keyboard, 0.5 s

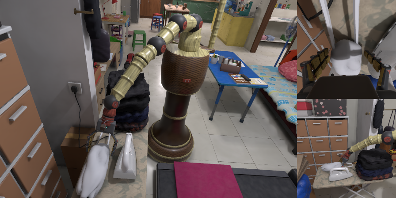R -204 796 629, -19 88 -44, 98 17 -7, 116. Camera 1585, 4 57 82, 100 -7 0

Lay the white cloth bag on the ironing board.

> d6 r82 w11 z16
